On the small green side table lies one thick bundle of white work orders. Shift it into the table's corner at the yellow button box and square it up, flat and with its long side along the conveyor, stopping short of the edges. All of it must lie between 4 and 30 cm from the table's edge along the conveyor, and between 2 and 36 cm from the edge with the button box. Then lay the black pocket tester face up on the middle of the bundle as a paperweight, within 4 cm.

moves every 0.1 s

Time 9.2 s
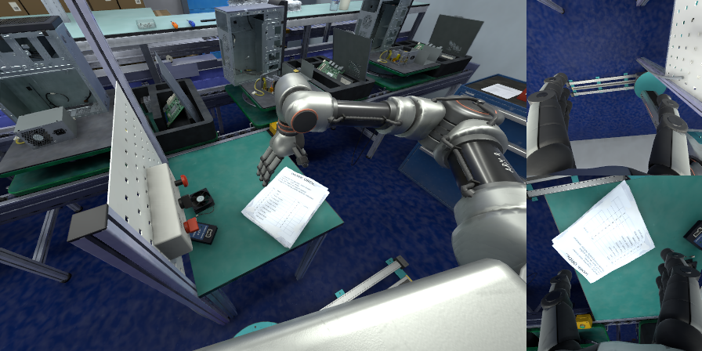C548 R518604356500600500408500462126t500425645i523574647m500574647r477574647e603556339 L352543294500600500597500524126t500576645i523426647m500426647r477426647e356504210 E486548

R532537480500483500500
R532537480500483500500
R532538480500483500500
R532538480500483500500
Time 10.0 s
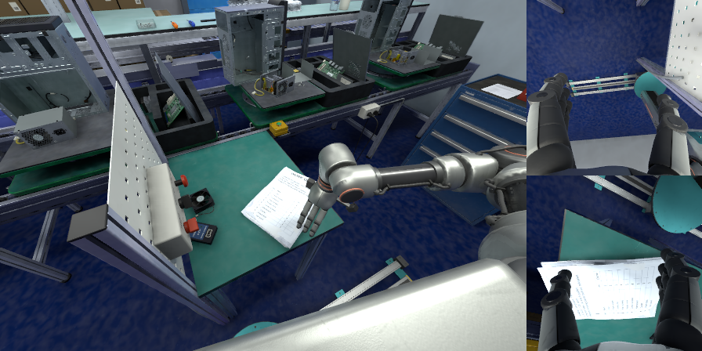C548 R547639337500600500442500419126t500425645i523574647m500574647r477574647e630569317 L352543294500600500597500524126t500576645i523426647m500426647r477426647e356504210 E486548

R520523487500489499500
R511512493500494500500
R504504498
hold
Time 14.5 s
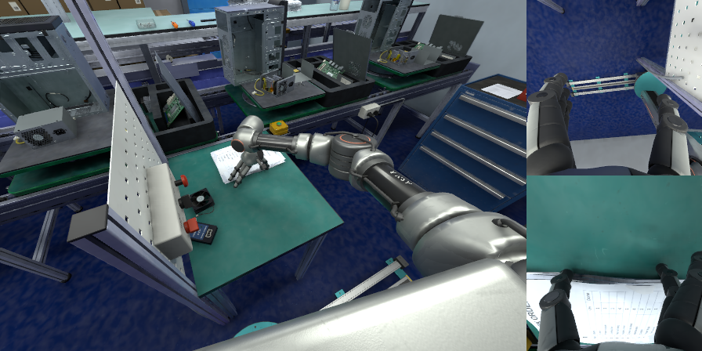C548 R491652396500600500418500443120t500430646i523602629m500568647r477602630e558578344 L352543294500600500597500524126t500576645i523426647m500426647r477426647e356504210 E486548

R491481473502493505500t500510499m500489499
R486488467503489507500t500508500m500490500
R484493465504486508500t500507500m500496500
R484496465504485509500
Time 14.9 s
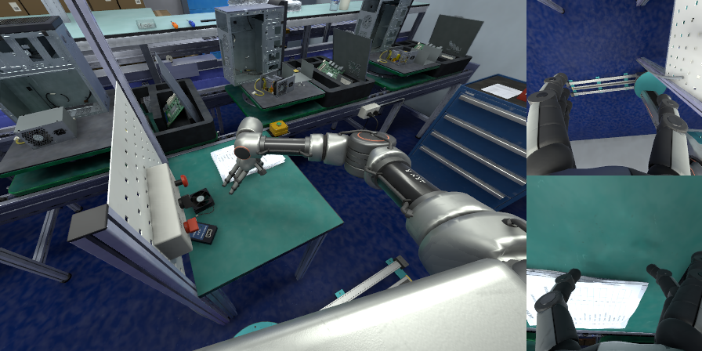C548 R485646383490599505427496431098t500440646i523603629m500556647r477602630e568578344 L352543294500600500597500524126t500576645i523426647m500426647r477426647e356504210 E486548

R485498464504485510500t500506501i500497502m500481500r500499501
R485498464504485510500t500497499i500501500m500498500r500500499
R486499464504485510500t500502499
R486500464504485510500r500501499
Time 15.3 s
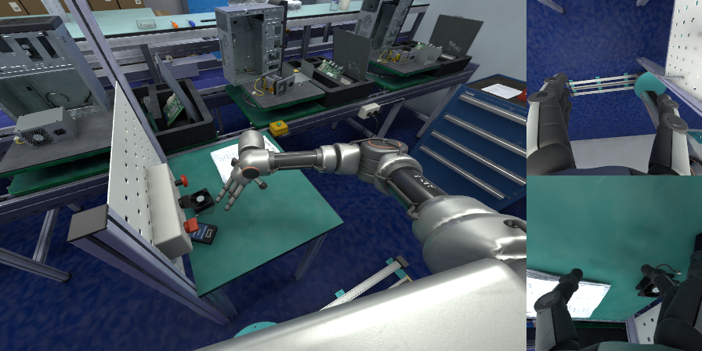C548 R478644367475596508446493416091t500442645i523603629m500550647r477600631e576582341 L352543294500600500597500524126t500576645i523426647m500426647r477426647e356504210 E486548

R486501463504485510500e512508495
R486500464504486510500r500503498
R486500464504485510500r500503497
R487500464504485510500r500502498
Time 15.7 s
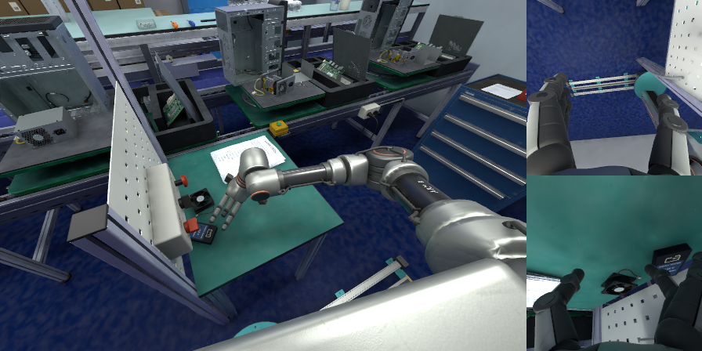C548 R472644351459591507467492406091t500445645i523603628m500554647r477601630e581587339 L352543294500600500597500524126t500576645i523426647m500426647r477426647e356504210 E486548

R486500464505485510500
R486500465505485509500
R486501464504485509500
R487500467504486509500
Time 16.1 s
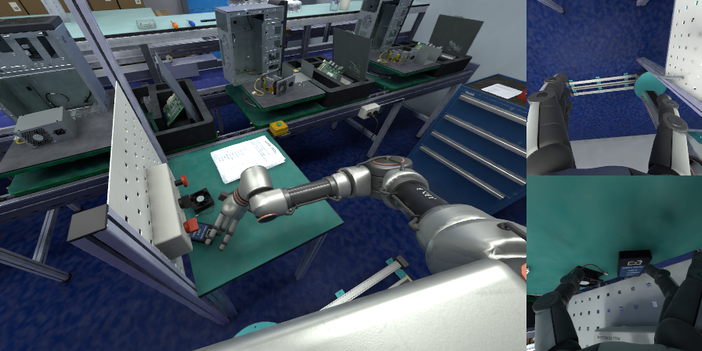C548 R465644335446584502490497401091t500445645i523603628m500554647r477603629e582592336 L352542294500600500597500524126t500576645i523426647m500426647r477426647e356504210 E486548

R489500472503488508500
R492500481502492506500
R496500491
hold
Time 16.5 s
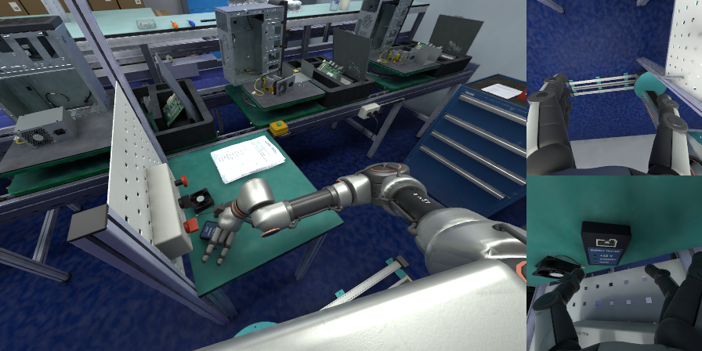C548 R462644326439579499502500400091t500445645i523603628m500554647r477603629e582595334 L352542294500600500597500524126t500576645i523426647m500426647r477426647e356504210 E486548

hold
hold
R500507505500508500500t500505500m500495500
R499513509500515500500
R499517508500513500500
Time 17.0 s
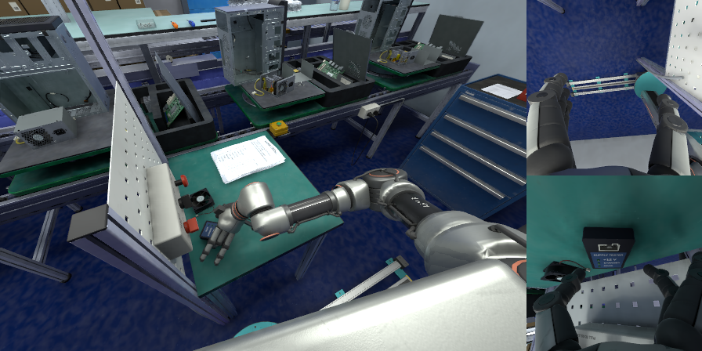C548 R461647328439579505491500400085t500448645i523603628m500551647r477603629e582600332 L352542294500600500597500524126t500576645i523426647m500426647r477426647e356504210 E486548

R500519505501507500500m500496500
R500517502501503501500t500502500
R500514500t500499500m500499500
R500508500t500504500i500498502m500492500r500498501
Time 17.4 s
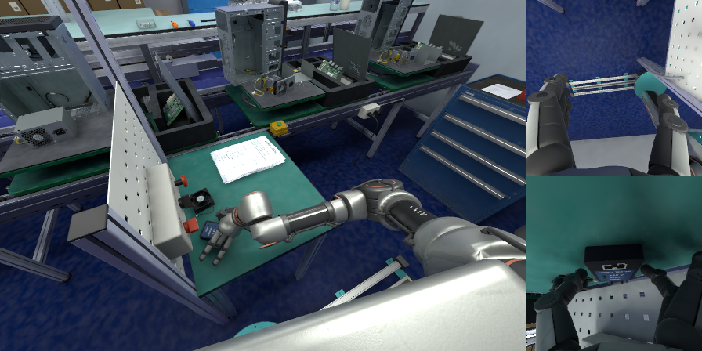C548 R461654330439579510485500401080t500449645i523603628m500547647r477603629e582605328 L352542294500600500597500524126t500576645i523426647m500426647r477426647e356504210 E486548

R500503500t500501500i500499501m500499500r500499500
Rt500504500i500499501m500495500
Rt500501500m500503500r500502499
Rt500502500m500497500
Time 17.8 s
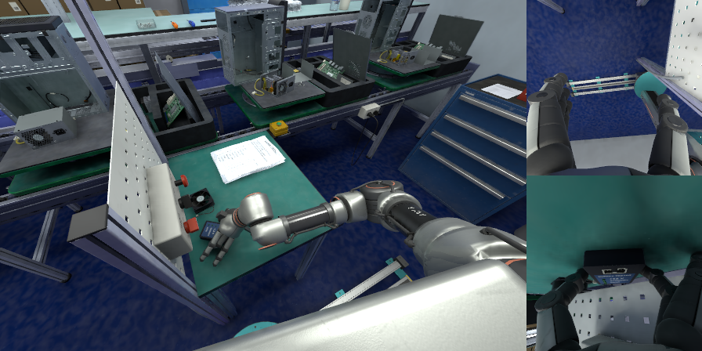C548 R461655330439579510485500401074t500452645i523602630m500544647r477602629e582606327 L352543294500600500597500524126t500576645i523426647m500426647r477426647e356504210 E486548

Rt500506500i500500499m500492500
Rt500511500m500488500
Rt500511500i500501499m500488500
Rt500512500m500501500
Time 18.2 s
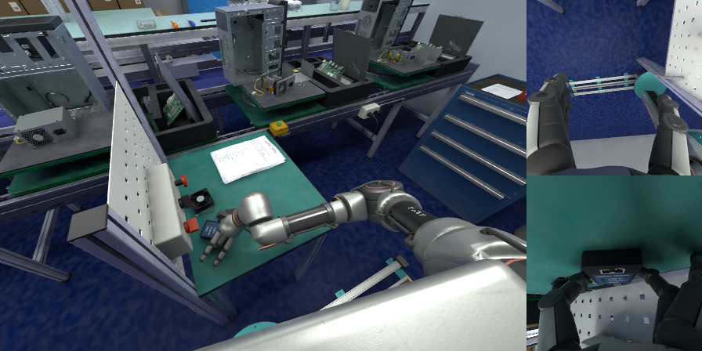C548 R461655330439579510485500401060t500458645i523602629m500536647r477603629e582606328 L352543294500600500597500524126t500576645i523426647m500426647r477426647e356504210 E486548

Rt500503500m500494499
Rt500509499i500497503m500480496r500497503
Rt500515497i500494505m500467491r500494505
R500499500t500518496i500494505m500467490r500492506
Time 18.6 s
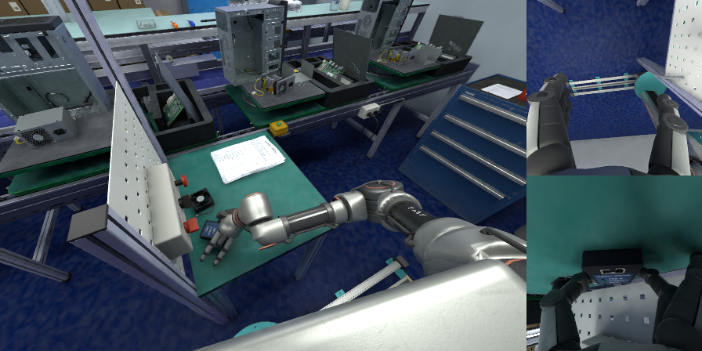C548 R461655330439579510485500401058t500459645i523601631m500535647r477600631e582606328 L352543294500600500597500524126t500576645i523426647m500426647r477426647e356504210 E486548

R500494500t500521495i500494505m500468490r500494505
R501488501i500494505m500469491r500494505
R502483505i500493505r500493505
R504481510t500521496i500493505r500494504
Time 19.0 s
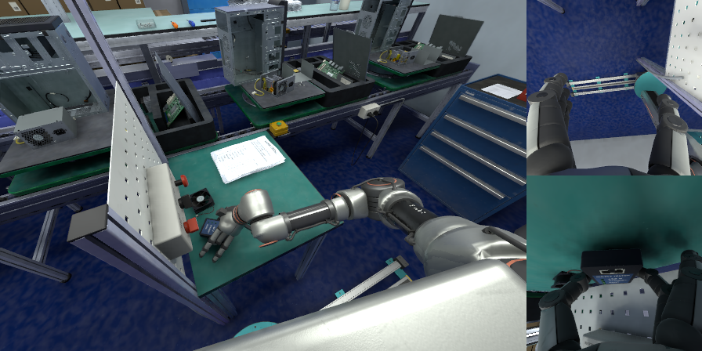C548 R462650331439578510485500401057t500460645i523593637m500535646r477592638e582603329 L352543294500600500597500524126t500576645i523426647m500426647r477426647e356504210 E486548

R507485515i500493504
R508489517i500493504r500496502
R505494511i500493504r500495503
Ri500493504r500495503
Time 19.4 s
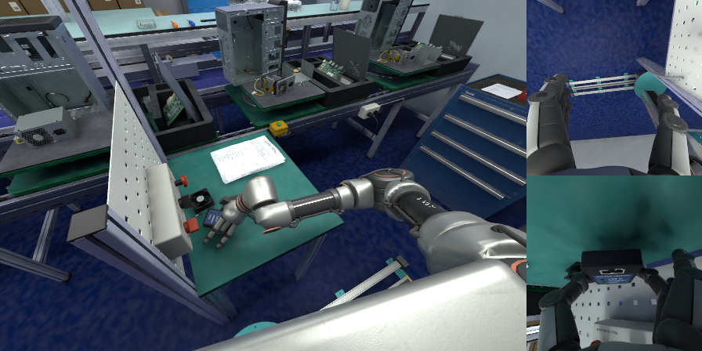C548 R464645337439579510485500401057t500460645i523585642m500535646r477586641e585598332 L352542294500600500597500524126t500576645i523426647m500426647r477426647e356504210 E486548

Rr500495502
hold
R500500502500501500500
R503499514499505500500i500499500r500496502
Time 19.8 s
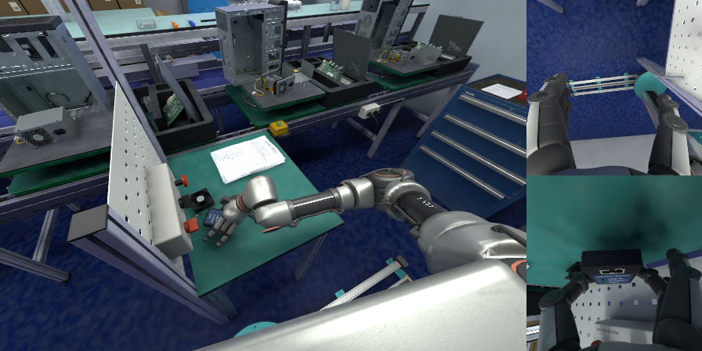C548 R464645337439579510484500401057t500460645i523580644m500535646r477581643e585598332 L352543294500600500597500524126t500576645i523426647m500426647r477426647e356504210 E486548

R506499528499509500500
R508499541499513500500
R510499549499516501500i500498501
R511499552500517501500
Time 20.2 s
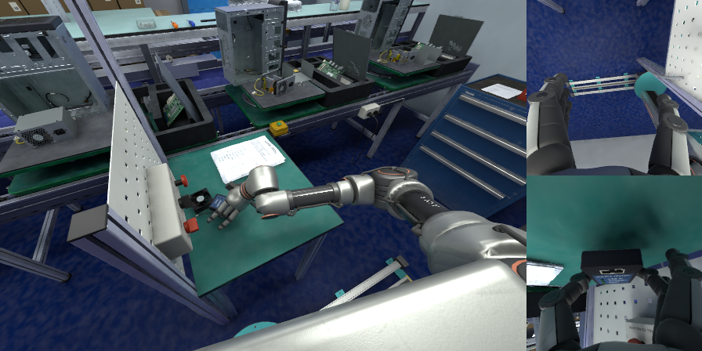C548 R468645354441579520466498406057t500460645i523579645m500535646r477578645e587597332 L352543294500600500597500524126t500576645i523426647m500426647r477426647e356504210 E486548

R511498552500517500500
R511498553499517500500
R510499553499517501500
R510498553500517501500
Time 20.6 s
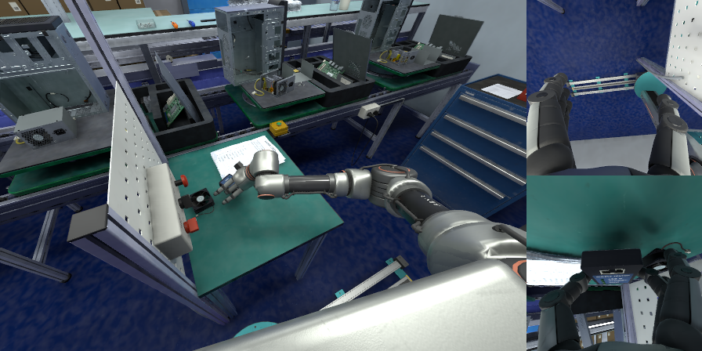C548 R473645377447579532443496418057t500460645i523577646m500535646r477578645e585596333 L352543294500600500597500524126t500576645i523426647m500426647r477426647e356504210 E486548

R511498553500517500500
R511498553499517500500
R510498553499518501500
R510498552500518501500
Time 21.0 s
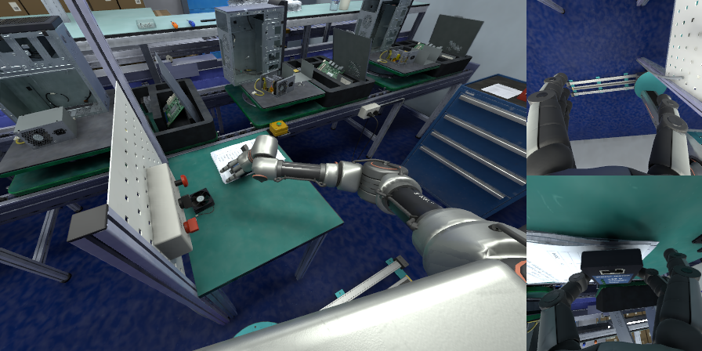C548 R478644401457579544424494435058t500459645i523577646m500535646r477578645e578595335 L352542294500600500597500524126t500576645i523426647m500426647r477426647e356504210 E486548

R509498551500516500500
R508499544500513500500
R507501535500509500500
R505507526
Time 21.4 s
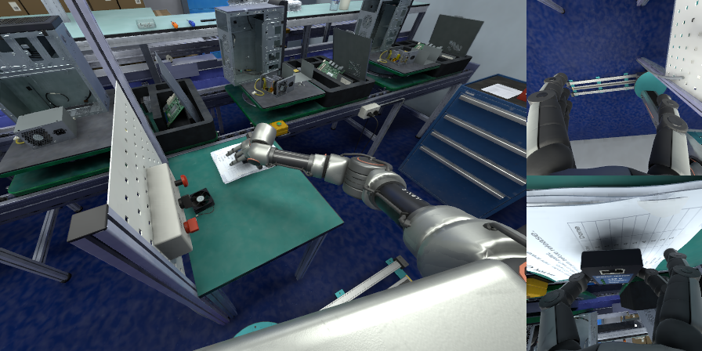C548 R482644420465579550413493451058t500459645i523577646m500535646r477578645e568593338 L352543294500600500597500524126t500576645i523426647m500426647r477426647e356504210 E486548

R504513519501502500500
R502515510
R500512503
R499506500
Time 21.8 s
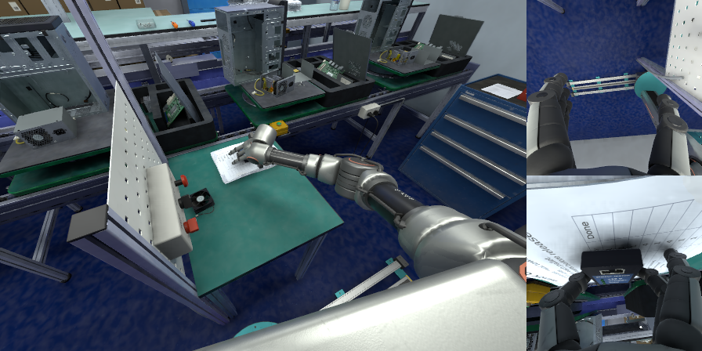C548 R483650426466579551412493453058t500459645i523578645m500535646r477578645e564594337 L352543294500600500597500524126t500576645i523426647m500426647r477426647e356504210 E486548

R500503499
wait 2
Rt500511499m500484497
Rt500499500m500499500
R500502500m500501500
R500501500t500498500m500501500
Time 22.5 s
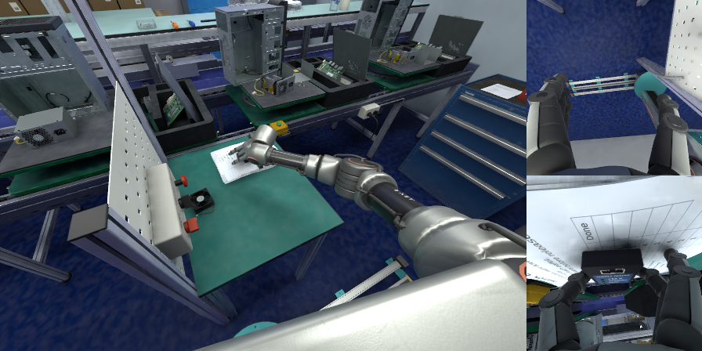C548 R483650426466579551412493453061t500458645i523578645m500537647r477578645e564594337 L352542294500600500597500524126t500576645i523426647m500426647r477426647e356504211 E486548

R500497498t500498500m500501500
R501490497t500497501m500502500
R503479494t500486501i500511494m500513500r500510495
R506471491t500482501i500516491m500521500r500514492
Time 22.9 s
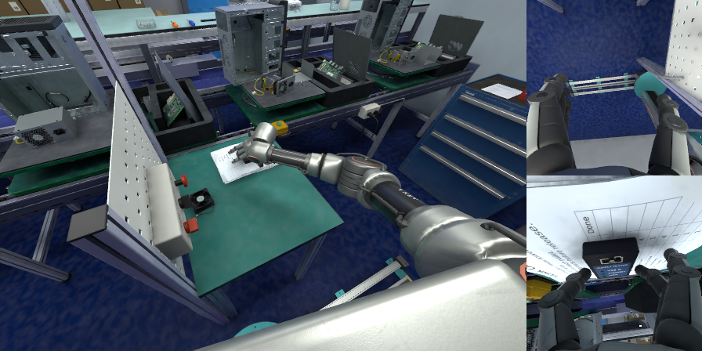C548 R484645424466579552412493453069t500454646i523579645m500541647r477579645e567593338 L352543294500600500597500524126t500576645i523426647m500426647r477426647e356504210 E486548

R511468486t500480501i500516491m500522500r500514492e526487504
R515469482t500485499i500514490r500513491
R519470478t500490498i500510492r500512491
R520471477t500496498i500504496r500509493
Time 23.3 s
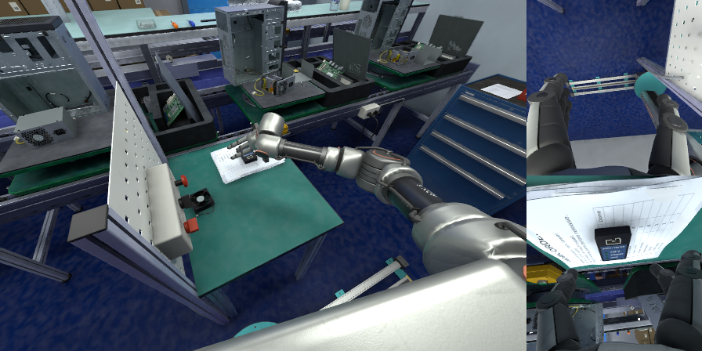C548 R489633418466579552412494453109t500435646i523597634m500561647r477595636e580588338 L352543294500600500597500524126t500576645i523426647m500426647r477426647e356504210 E486548

R517475480t500500499i500507494r500506495
R512481485t500502500
R506490492t500502500
R502498498i500502498
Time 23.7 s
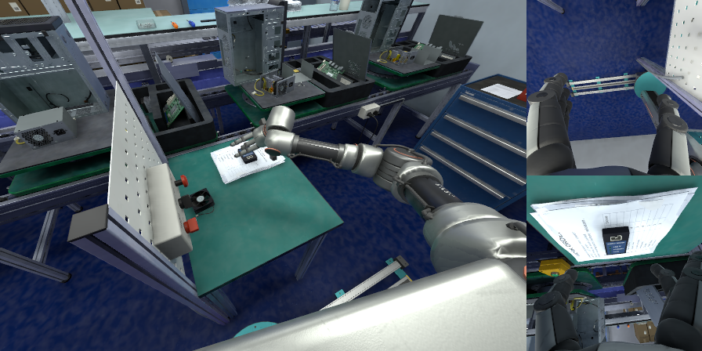C548 R495623410466579552412494453110t500434645i523602629m500562647r477602629e588586337 L352543294500600500597500524126t500576645i523426647m500426647r477426647e356504211 E486548

hold
hold
hold
hold
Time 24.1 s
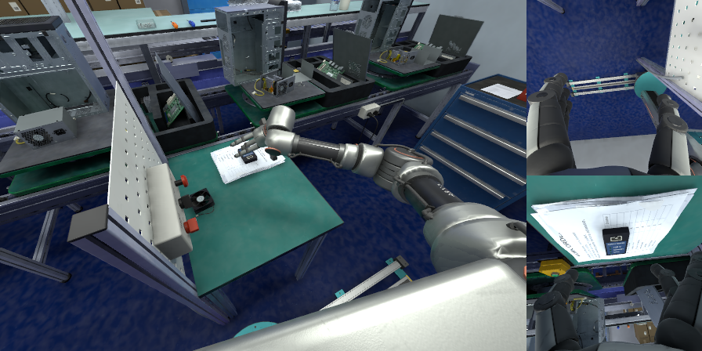C548 R495623410466579552412494453109t500435645i523602629m500562647r477602629e588586337 L352543294500600500597500524126t500576645i523426647m500426647r477426647e356504210 E486548

R500500500
hold
hold
hold
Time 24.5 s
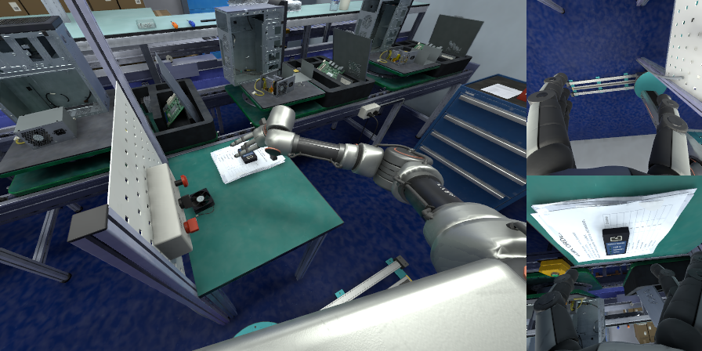C548 R495623410466579552412494453109t500435645i523602629m500562647r477602629e588586337 L352543294500600500597500524126t500576645i523426647m500426647r477426647e356504210 E486548

done
